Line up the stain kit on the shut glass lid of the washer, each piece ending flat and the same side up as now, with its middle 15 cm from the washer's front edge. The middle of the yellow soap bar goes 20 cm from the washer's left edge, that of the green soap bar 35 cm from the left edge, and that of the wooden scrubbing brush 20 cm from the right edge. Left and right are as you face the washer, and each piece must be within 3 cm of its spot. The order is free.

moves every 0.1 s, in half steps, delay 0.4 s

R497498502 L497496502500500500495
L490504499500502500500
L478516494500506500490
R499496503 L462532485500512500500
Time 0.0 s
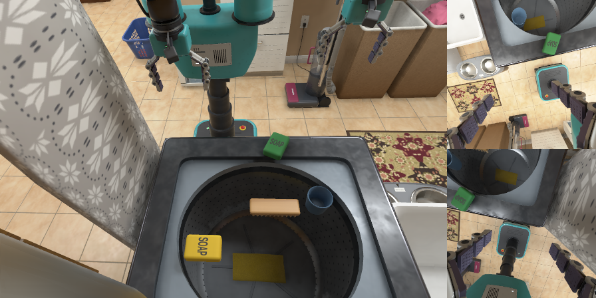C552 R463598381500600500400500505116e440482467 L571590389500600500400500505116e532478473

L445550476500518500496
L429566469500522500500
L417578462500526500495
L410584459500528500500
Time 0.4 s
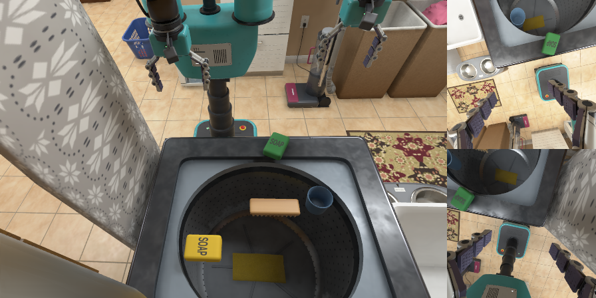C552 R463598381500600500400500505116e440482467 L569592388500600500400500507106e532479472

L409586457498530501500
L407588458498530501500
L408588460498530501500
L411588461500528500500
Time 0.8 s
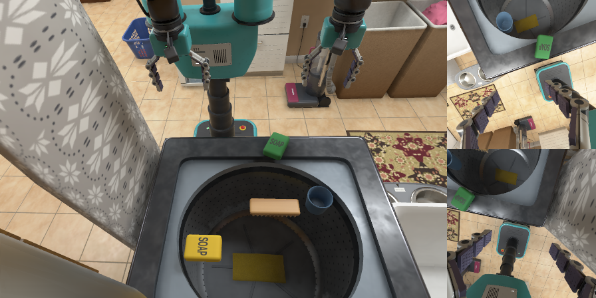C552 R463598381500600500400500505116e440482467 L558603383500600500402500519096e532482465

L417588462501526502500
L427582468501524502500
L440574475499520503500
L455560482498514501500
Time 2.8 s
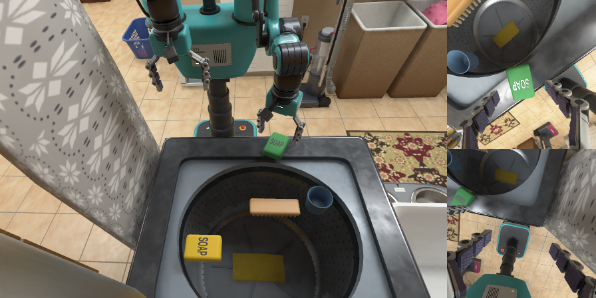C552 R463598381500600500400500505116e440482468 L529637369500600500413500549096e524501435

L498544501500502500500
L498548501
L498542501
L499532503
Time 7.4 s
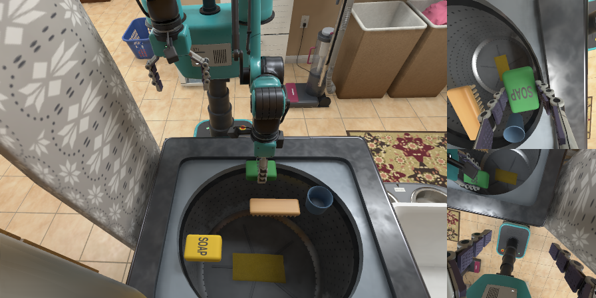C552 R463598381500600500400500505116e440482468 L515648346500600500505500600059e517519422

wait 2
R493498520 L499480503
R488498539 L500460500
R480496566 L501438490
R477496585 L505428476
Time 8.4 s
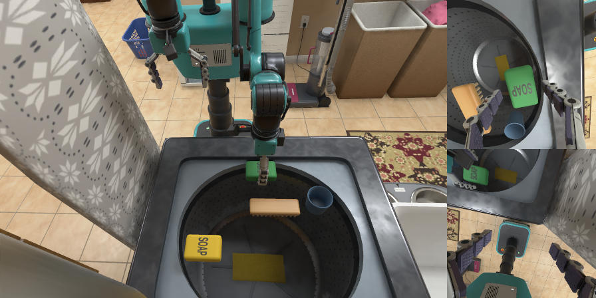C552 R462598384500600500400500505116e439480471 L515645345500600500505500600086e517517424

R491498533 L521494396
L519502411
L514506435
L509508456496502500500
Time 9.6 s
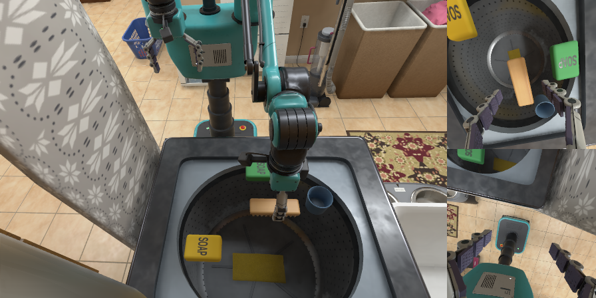C552 R457598403500600500400500505116e436476484 L521635315500600500506500600086e520536415

R498494504
hold
hold
R499496503
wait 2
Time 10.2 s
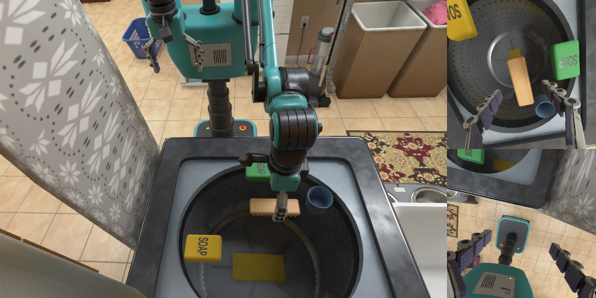C552 R457598403500600500400500505116e436476484 L521635315500600500506500600086e520536415

L499514503
L499532503
L499546503
L498550501
L498544501
L499534503
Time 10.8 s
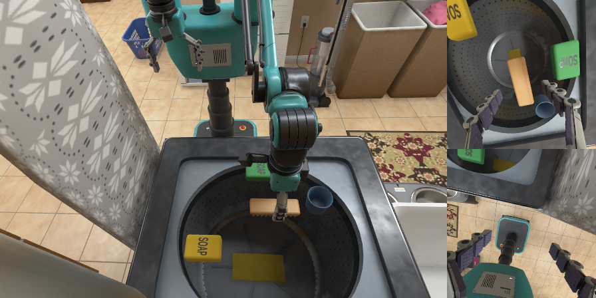C552 R457597403500600500400500505116e436476485 L521636315500600500506500600086e520536415

L499520503
hold
hold
L499496503500498500460
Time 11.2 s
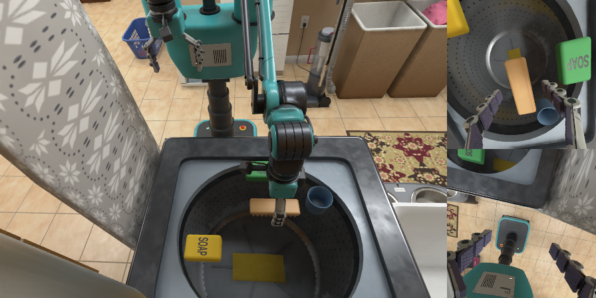C552 R457597403500600500400500505116e436476485 L521644315500600500506500600086e520542414

L499496503500498500460
L499496503500500500460
L499496503500500500460
L499496503500500500475
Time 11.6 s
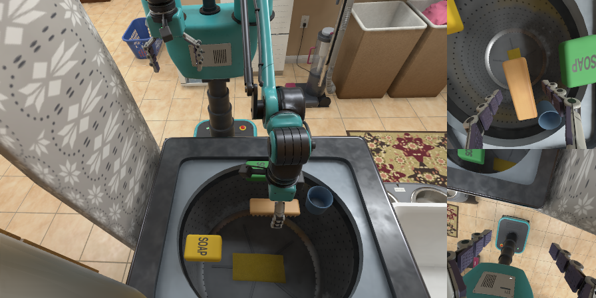C552 R457597403500600500400500505116e436476485 L521647315500600500506500600086e520544413

hold
hold
hold
hold
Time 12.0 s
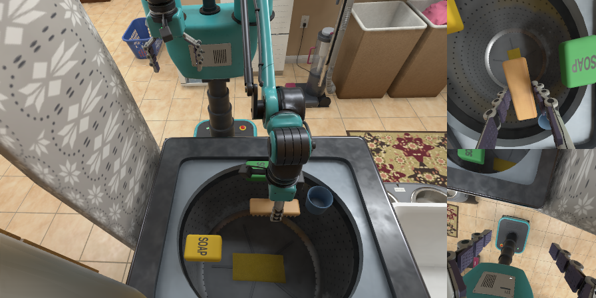C552 R457597403500600500400500505116e436476485 L521647315500600500506500600046e520544413

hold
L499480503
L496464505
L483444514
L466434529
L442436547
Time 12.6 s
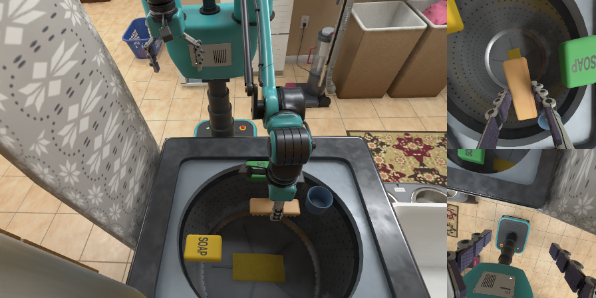C552 R457597403500600500400500505116e436476485 L521647315500600500505500600042e520544413

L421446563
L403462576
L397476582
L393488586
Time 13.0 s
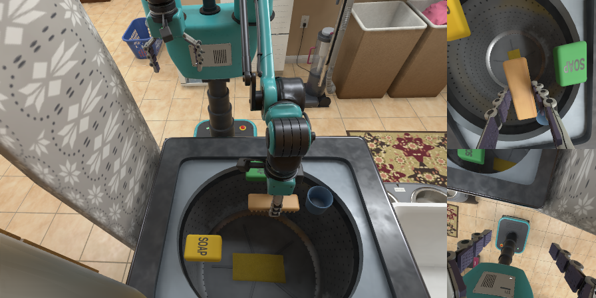C552 R457597403500600500400500505116e436476485 L519640317500600500505500600044e519537415

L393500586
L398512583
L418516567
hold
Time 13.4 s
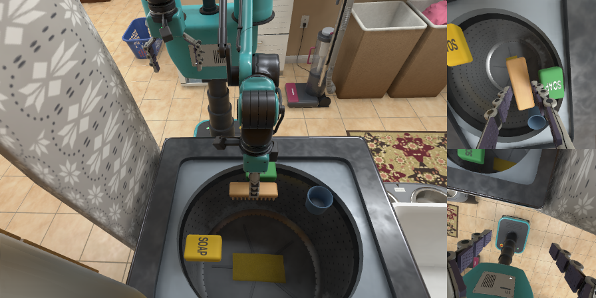C552 R457597403500600500400500505116e436476484 L505634328500600499505501600044e513522421

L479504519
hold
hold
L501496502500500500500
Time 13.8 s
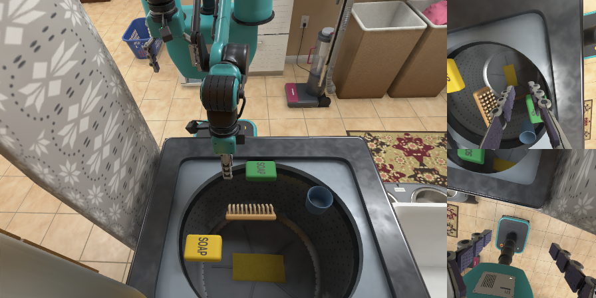C552 R457597403500600500400500505116e436476484 L491635340500600499505501600031e505515426

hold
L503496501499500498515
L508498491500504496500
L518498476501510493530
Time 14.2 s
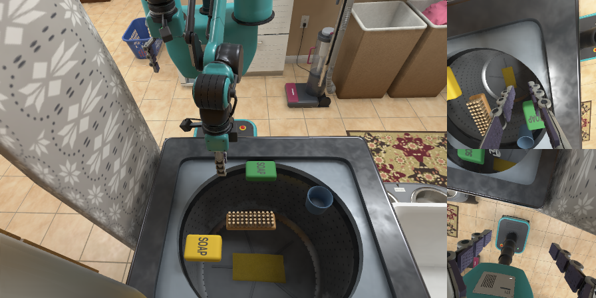C552 R457597403500600500400500505116e436476484 L486636343500600500505500600031e504515426

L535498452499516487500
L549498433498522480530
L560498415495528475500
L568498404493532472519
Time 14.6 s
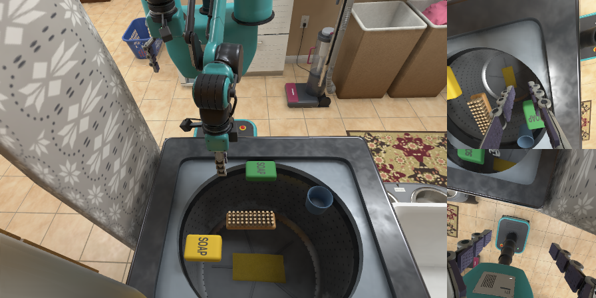C552 R457597403500600500400500505116e436476484 L487636343501600500506500600032e504515426

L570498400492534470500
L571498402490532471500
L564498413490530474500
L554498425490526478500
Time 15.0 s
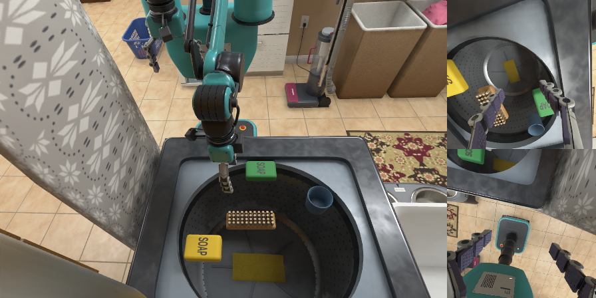C552 R457597403500600500400500505116e436476484 L493636333510600499517500599077e504522423

L540498445493520483500
L530496460493514488500
L517496477
L509496488
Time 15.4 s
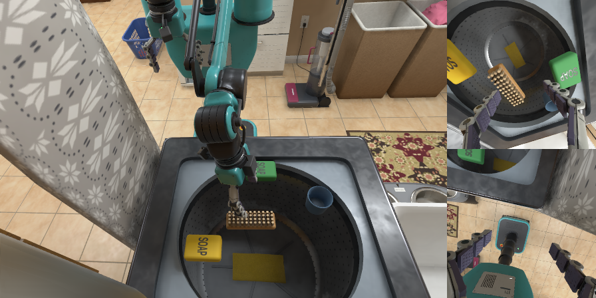C552 R457597403500600500400500505116e436476485 L503636318522597493532500595092e505533418

hold
hold
hold
L501514502
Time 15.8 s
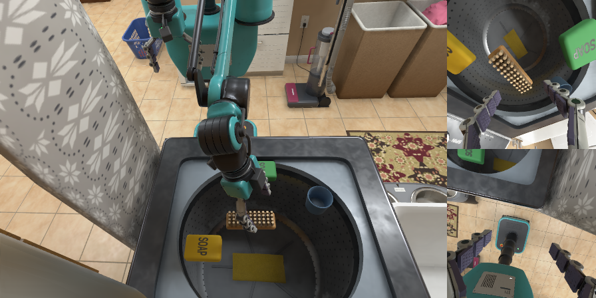C552 R457597403500600500400500505116e436476485 L509637309530594486542500591092e506539416

L503534501499502498500
L504548500
L504552500
L504544500
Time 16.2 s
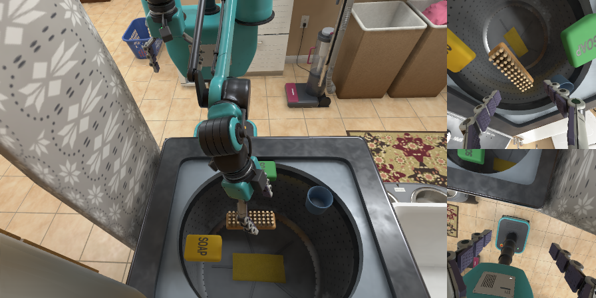C552 R457597403500600500400500505116e436476485 L510637308531594485543500590092e506540415

L503534501
L503518501
hold
hold
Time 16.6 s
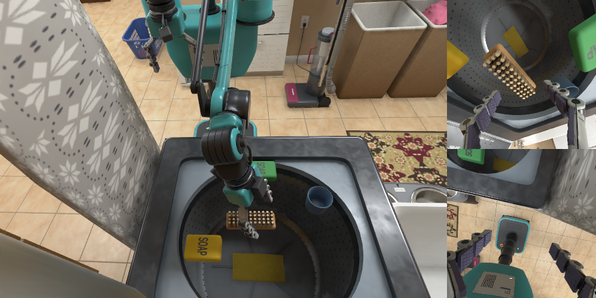C552 R457597403500600500400500505116e436476485 L511643308531594485544500590092e506544414

L499498503500500500460
L499496503500500500460
L499496503500500500460
L499496503500500500460
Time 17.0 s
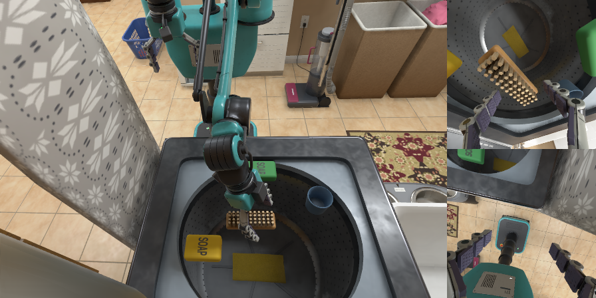C552 R457597403500600500400500505116e436476485 L511648307531594485544500590092e506548414

L499496503500500500460
L499496503500500500480
hold
hold
hold
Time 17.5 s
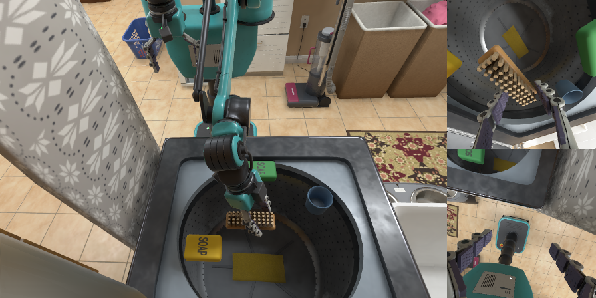C552 R457597403500600500400500505116e436476485 L511648308531594485544500590052e506548414

hold
L501480502
R501498502 L502460503
R508498493494492501500 L502436508501498506500
R517500481488482500500 L504420516505494513500
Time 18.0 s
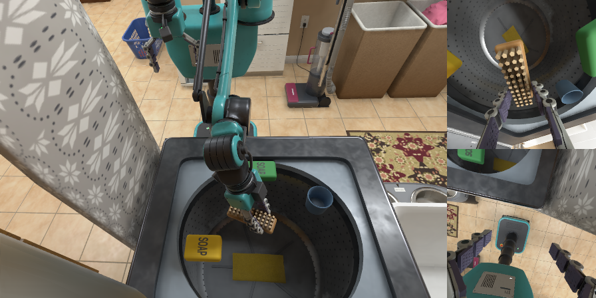C552 R457597403500600500400500505116e436476485 L511648308531594485544500590043e506548414

R530502464478468498500 L507418528510488526500
R541506451470456496492 L511426540516482539500
R551508439465448495500 L514442549519478549500
R555508434461442492484 L516456553520476555500
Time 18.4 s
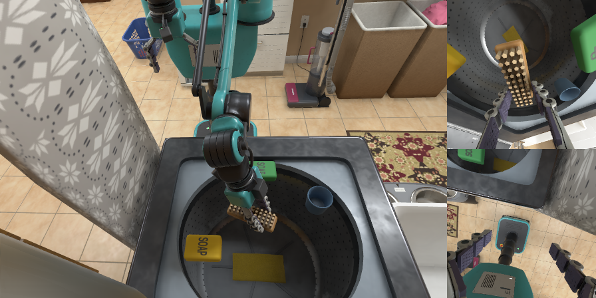C552 R457597402500600499400500504116e436476484 L511644308531594485544500590043e506544414

R558508432461440488500 L515468556517476559500
R558506432461440483492 L514478557516476560500
R558506432463440480500 L514484557514476561500
R557506431464440477492 L514486557512474562500
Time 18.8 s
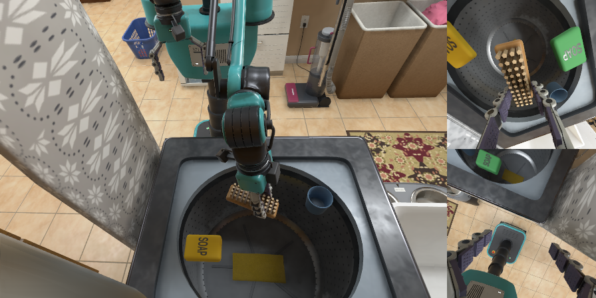C552 R462599395503599486401500483110e437476483 L513632313514599494536501593043e512534416

R557506431465440474500 L514488554510474563500
R560506431468440472500 L514488554508474562500
R558506432471440468500 L515488556506476563500
R558506432472440467500 L515488556503476563500
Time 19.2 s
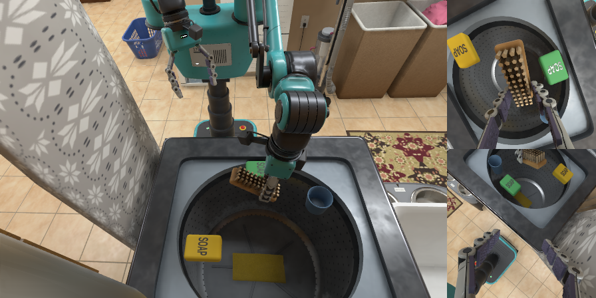C552 R472601384517594469413500452092e438478478 L515629321483598503523501597043e522528418

R557506433475440464500 L517488555502476564500
R557506433478438462500 L516488553501476562500
R557506435483438461500 L516488553499476563500
R557506435486438460500 L516488553496476562500
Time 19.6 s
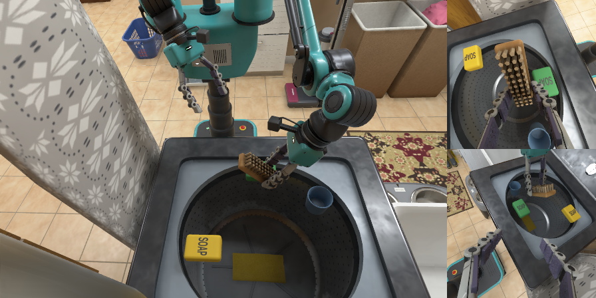C552 R481602374538585464431500428084e439482467 L517628329454589503510501600043e533525421

R556504436490440458500 L514488549493478557500
R553504440492440458500 L513488543494482550500
R549504445496444461500 L511490535494486538500
R543504450498450464500 L508492526495490528500
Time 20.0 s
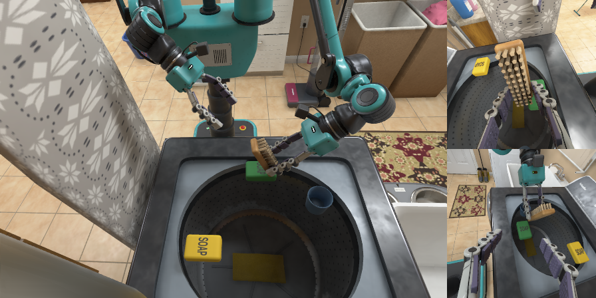C552 R491604361567569473462500407084e438492450 L520626338424565495494501600043e543527422

R536502459501458469500 L503494517
R528500468501466474500 L501494511498498508500
R521498476503474480500
R514498485501482486500
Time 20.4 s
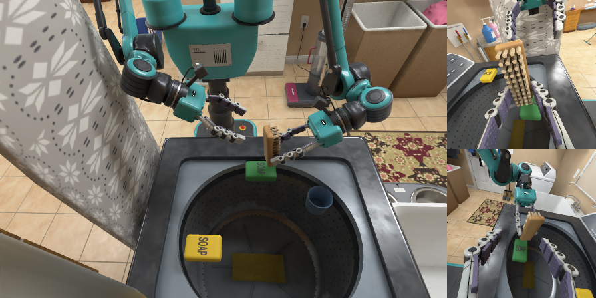C552 R501606351586552496495500400084e438510433 L523625345410541483482500598043e552531424

R509498492
R503498498500494496500
R500498500501498497500
hold
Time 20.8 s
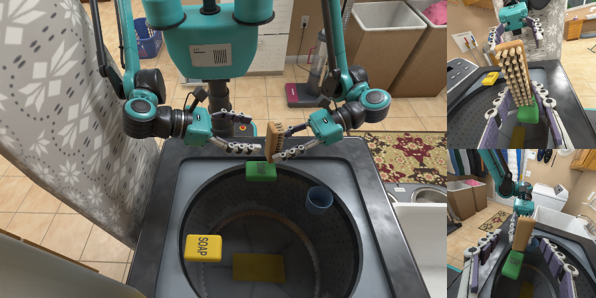C552 R506606344591538515516500401084e439528423 L524624346408535481479500598043e554533424

R497496502
hold
hold
hold
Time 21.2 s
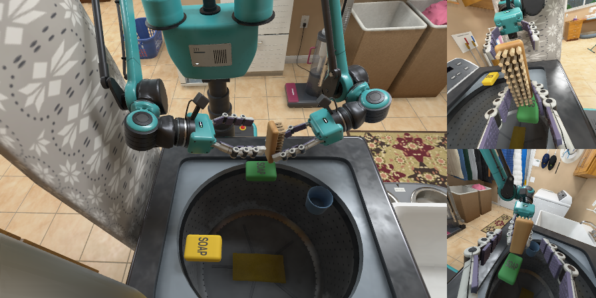C552 R508607343592535520521500402084e439534421 L524624347408534481479500598043e554533424

L497498502
R497494502
hold
L497496502
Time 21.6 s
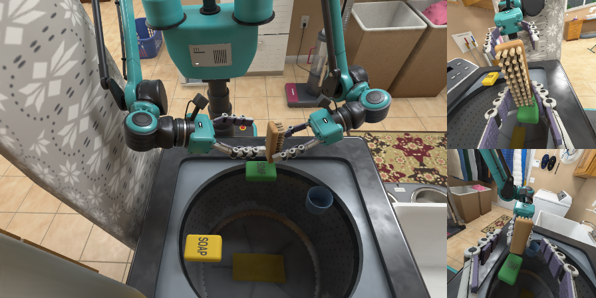C552 R507607343592534520521500402084e439534421 L524624347408534481479500598043e554533424

R498496504
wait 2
R515504506
R531510510
R546516513
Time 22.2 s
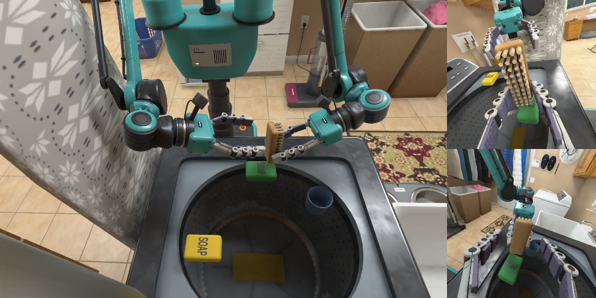C552 R507606343592534520521500402084e439534421 L523625346408534481479500598043e553533424

R549518514 L499496503
R541516511
R531512510
hold
R507500505
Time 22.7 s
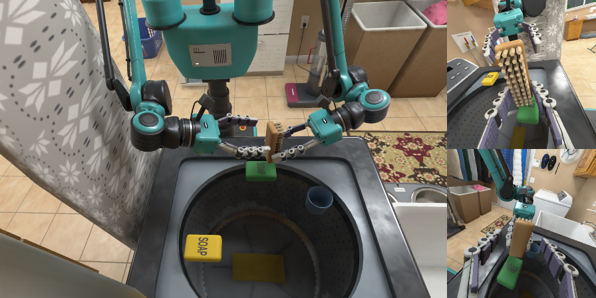C552 R510608344592534520521500402084e441535421 L523625346408534481479500598043e553533424

hold
R499496503500500500460
R499496503500500500460
R499496503500500500460
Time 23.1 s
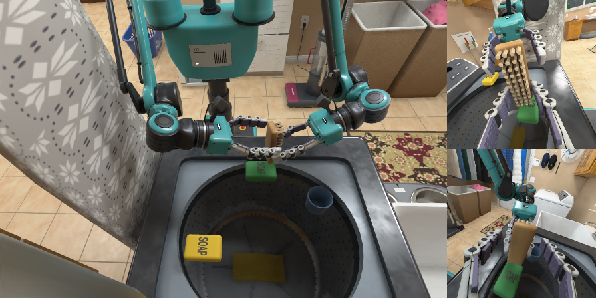C552 R517611345592534520521500402084e444536421 L524625346408534481479500598043e553533424

R499496503500500500467
hold
hold
hold
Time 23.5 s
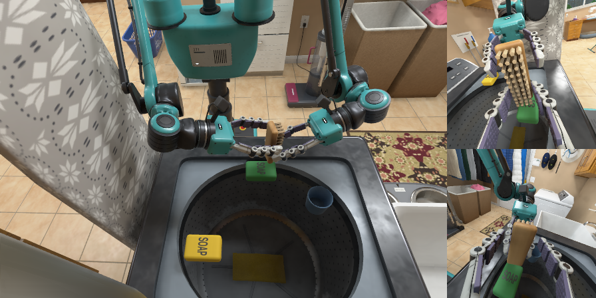C552 R518611345592534520521500402064e444536421 L524625347408534481479500598043e553533424

hold
L497496502500500500540
L497496502500500500540
L497496502500500500540
L497496502500500500540
R497496502 L499496503500500500532
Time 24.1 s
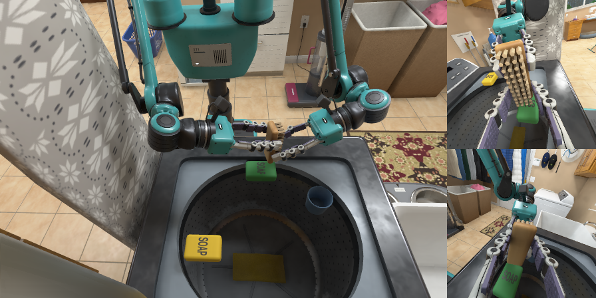C552 R518611345592535520521500402043e444536421 L524625347408534481479500598043e554533424

R497496502 L499496503
hold
hold
L506494503499498498500
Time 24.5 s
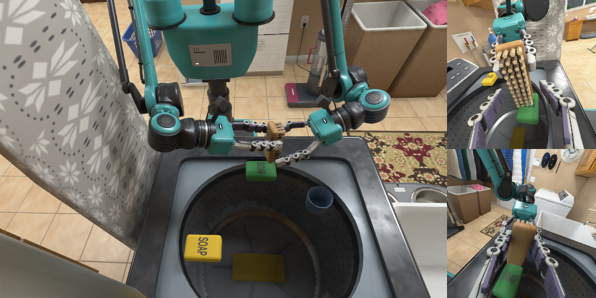C552 R518611345592535520521500402043e444536421 L523625347408534481479500598086e553533424

L525488507501494497500
R495498503498502504500 L548480507502486492500
R490500503495504512500 L570476506504476486500
R481506504493504525500 L582474502507464480500
R475510505492506539500 L582478495509456476500
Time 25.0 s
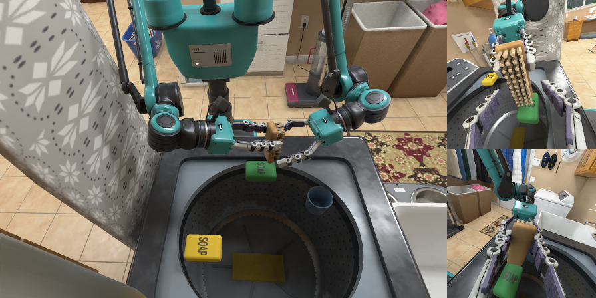C552 R518611345592535520521500402043e444536421 L524624347408534480479500598086e554533424

R468516504490508552500 L576484489513448474500
R461518504490510559500 L568488482515444473500
R455520502488512564500 L560492480516442472507
R454520503489512566500 L553496477519442473500
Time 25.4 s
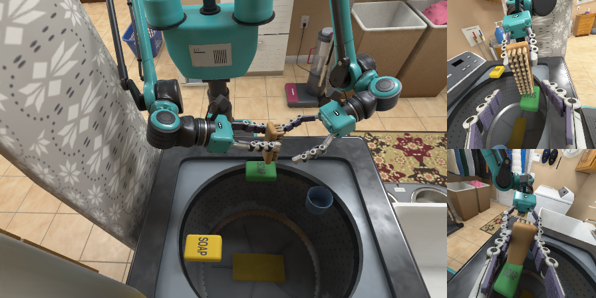C552 R517612345590540518519500402043e444533422 L533622347413540471468500595086e557526428

R454520503490512568500 L545498474522440474514
R454520503491512569500 L542500474524440477500
R454520503493510568500 L537500472525440479508
R454518503493510568500 L534500471526442481500
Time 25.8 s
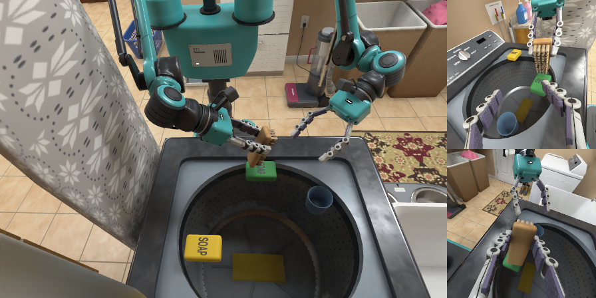C552 R512615346578562512516500401043e446522427 L544620344428553454446499584086e556515435

R455518502493510568500 L529500474525446483507
R454520503493512568500 L524500477523452487500
R455524505496512569500 L519500480517460490500
R455530505497512568500 L513500486514468492500
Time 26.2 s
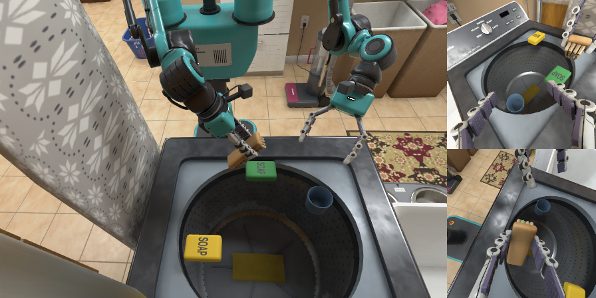C552 R504619346546589505508501400043e450514432 L553621339457569442419499559109e550506438

R456544504499510567500 L507498492509480495500
R458562503499510563500 L502498496505488497500
R465574504500508553500
R475578505499506539500
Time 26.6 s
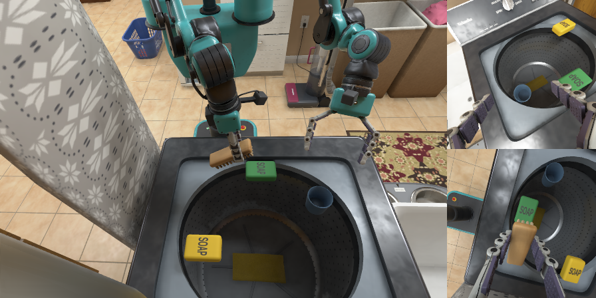C552 R498623346515599501503500400043e457514435 L557621336476578442407499537116e544503439

R484572504500504525500
R491558505
R494538506
hold
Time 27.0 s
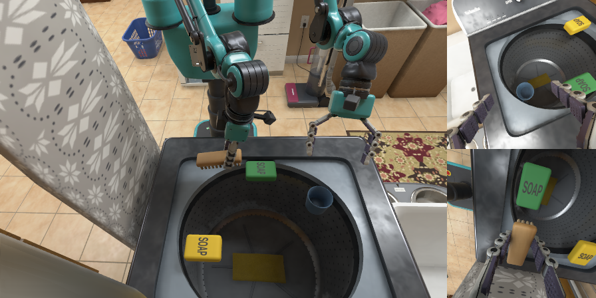C552 R491632347476597501497500400043e465525432 L559622334485582444403500526116e542502439

R498506504
hold
hold
hold
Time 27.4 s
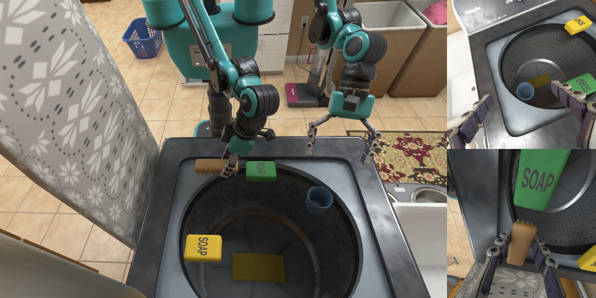C552 R489642347466594502495500400043e468535429 L559622334485582444403500526116e542502439

hold
R498496501
R498502501
R498512501
R498516501
R499512503
